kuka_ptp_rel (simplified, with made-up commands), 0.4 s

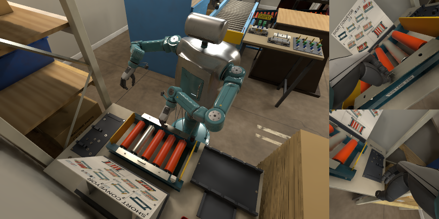R joints 72 57 -53 127 55 -93 58, 479 -243 235, -1 0 -100, 100 -1 -1, 34, tips 15 23 124, 21 71 125, 4 72 125. L joints 84 24 -93 119 41 -105 113, 449 83 121, 0 0 -100, -93 -37 0, 1, tips 15 -38 125, 21 -53 126, 4 -54 125. Torso joints 306. Base. Camera 831 527 941, -43 -49 -76, -76 65 1

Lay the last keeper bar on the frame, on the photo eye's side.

R: GRIP(34.1)
L: PTP_REL {A1 -0.65, A2 -1.17, A3 -1.09, A4 0.13, A5 -2.49, A6 -2.00, A7 2.86}
L: GRIP(0.0)
